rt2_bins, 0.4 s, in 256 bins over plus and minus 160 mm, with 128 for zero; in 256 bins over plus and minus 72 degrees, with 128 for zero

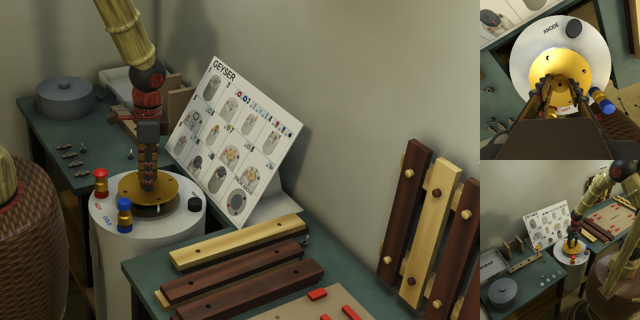R 421 66 89, 0 -1 -100, -29 -96 1, 36. Base. Camera 5 -1181 986, 40 75 -54, 90 -43 7

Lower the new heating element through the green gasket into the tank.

0 128 128 124 128 128 128 204 128 128 128
